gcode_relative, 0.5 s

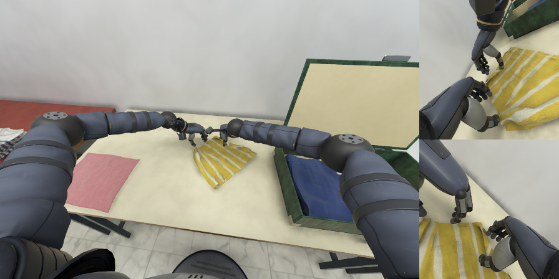R 665 33 60, 7 4 -100, 96 26 8, 45, tips 15 17 124, 21 77 126, 4 77 125, -13 77 122, -27 79 110. L 627 156 62, 7 -10 -99, -63 77 -12, 44, tips 15 -17 124, 21 -76 126, 4 -76 125, -13 -77 122, -27 -79 109. Base. Head 10 45. Camera 130 14 595, 70 12 -71, 17 -99 0

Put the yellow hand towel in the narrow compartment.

T1 G91 G1 X-44.6 Y-41.2 Z-5.1 A0.0 B0.4 C-13.9 S47.5
T1 M100 (thumb) -0.1 -1.2 0.0
T1 M100 (index) 0.0 1.1 0.0
T1 M100 (middle) 0.0 1.0 0.0
T1 M100 (ring) -0.1 2.1 0.0
T1 M100 (little) 0.0 1.6 0.0
T2 G91 G1 X19.8 Y-21.1 Z-7.4 A1.2 B1.2 C2.8 S48.2
T2 M100 (thumb) -0.1 1.4 0.0
T2 M100 (index) 0.1 -1.9 0.0
T2 M100 (middle) -0.1 -2.0 0.1
T2 M100 (little) -0.1 -1.2 0.0
